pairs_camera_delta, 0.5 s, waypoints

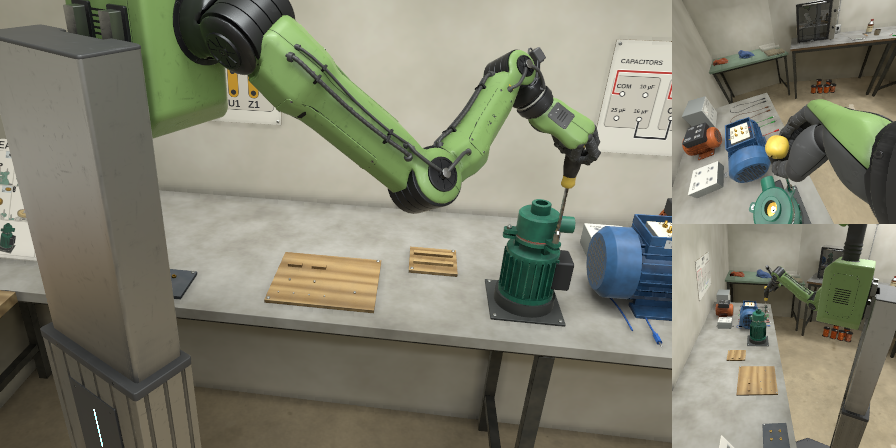R 457 -138 1126, 37 48 80, 71 41 -57, 23, tips 14 25 124, 23 64 125, 6 63 124, -10 42 56. Base. Camera 767, 2 -89 -46

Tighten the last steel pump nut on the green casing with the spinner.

position x=+0 y=+0 z=+3 rotation rx=-4.0 ry=-3.0 rz=+3.5 grip=+4 thumb thumb_x=+0 thumb_y=-2 thumb_z=+0 index index_x=+0 index_y=+2 index_z=+0 middle middle_x=+0 middle_y=+2 middle_z=+1 ring ring_x=+0 ring_y=-1 ring_z=+0 | base forward=+0 left=+0 turn_left=+0.0
